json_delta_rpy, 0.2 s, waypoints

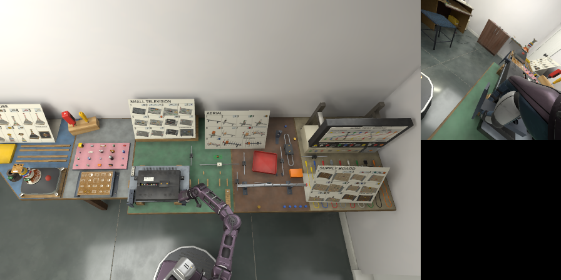R 437 153 852, -9 0 -100, -36 93 3, 10, tips 13 24 104, 13 54 105, 6 38 52, -8 36 47, -18 35 43. Base. Camera 141 -98 2472, 41 13 -90, 33 -95 1

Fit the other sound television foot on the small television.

{"arm": {"position": {"x": 0.2, "y": 0.4, "z": -3.3}, "grip": 0.00, "thumb": {"thumb_x": 2.7, "thumb_y": 22.9, "thumb_z": -9.0}, "index": {"index_x": 4.1, "index_y": -22.6, "index_z": -9.1}, "middle": {"middle_x": 0.0, "middle_y": -0.4, "middle_z": 0.2}, "ring": {"ring_x": -0.5, "ring_y": -0.5, "ring_z": 0.4}, "little": {"little_x": 0.5, "little_y": -0.8, "little_z": 0.7}}, "base": {"forward": 0.0, "left": 0.1, "turn_left": 0.0}}
